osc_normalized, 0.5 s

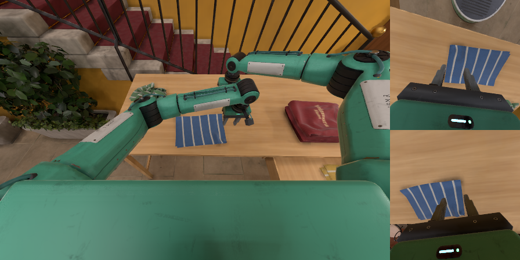R 683 -170 998, 0 7 -100, 6 -100 -7, 43. L 507 -175 999, 5 7 -100, -6 100 6, 45. Base. Head 0 57. Camera 127 -2 1531, 54 0 -84, 0 -100 0

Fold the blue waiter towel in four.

[0.001, 0.001, -0.070, 0.000, 0.000, 0.000, 0.21, 0.002, 0.005, -0.066, 0.000, 0.000, 0.000, 0.18, 0.000, 0.000, 0.000, 0.000, 0.000]
